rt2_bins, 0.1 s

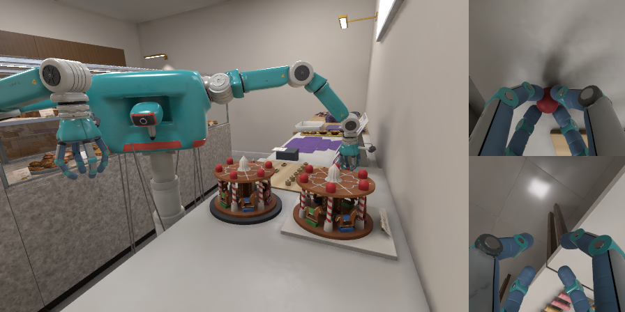R 461 -61 1060, 0 -2 -100, 69 73 -1, 40, tips 0 -27 123, 27 0 123, 0 26 123, -27 0 123. L 64 835 870, -14 17 -98, 98 -8 -16, 18, tips 0 15 123, 14 0 124, 0 -17 123, -18 0 123. Base. Camera 1007 256 1224, -96 6 -27, 8 100 -5

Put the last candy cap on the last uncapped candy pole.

0 128 128 128 128 128 128 174 128 128 128 128 128 128 128 128 128 128 128 128 129 127 133 128 128 128 250 128 128 128 128 128 128 128 128 128 128 128 128 128 128 128
